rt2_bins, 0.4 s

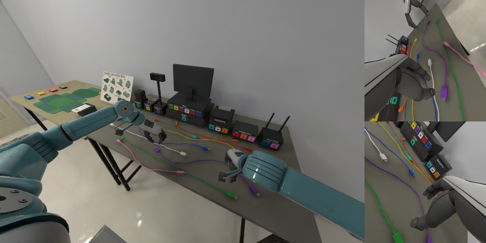R 470 -14 87, 6 0 -100, 94 32 6, 66, tips 15 6 124, 21 88 126, 4 88 125. L 471 342 85, 14 5 -99, -37 93 0, 22, tips 15 -27 124, 21 -64 125, 4 -65 125. Base. Head 26 37. Camera 142 37 531, 72 35 -60, 44 -90 0

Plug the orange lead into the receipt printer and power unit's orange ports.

0 128 128 128 128 128 128 78 128 128 128 128 128 128 128 128 128 128 128 128 128 128 128 198 128 131 129 128 125 130 128 126 129 206 143 127 128 128
